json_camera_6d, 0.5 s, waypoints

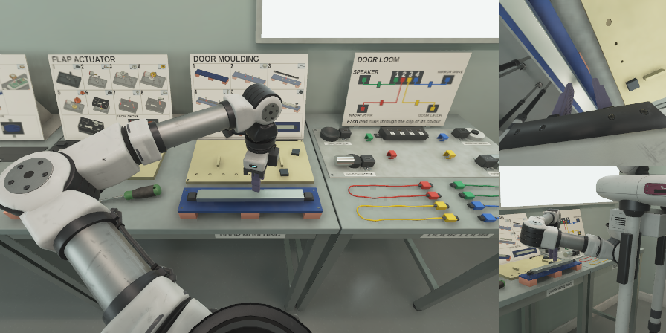R 23 39 590, 0 72 69, 28 -66 69, 35. Base. Head 0 44. Camera 509, 0 -72 -69
{"arm": {"position": [0.023, 0.039, 0.590], "rotation": [-0.961, -0.192, 0.200, 0.277, -0.665, 0.694], "gripper": 0.035}, "base": [0.000, 0.000, 0.000], "head": [0.005, 0.768]}

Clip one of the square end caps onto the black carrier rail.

{"arm": {"position": [0.091, -0.013, 0.646], "rotation": [-0.272, -0.663, 0.697, 0.962, -0.185, 0.201], "gripper": 0.035}, "base": [0.000, 0.000, 0.000], "head": [-0.011, 0.765]}
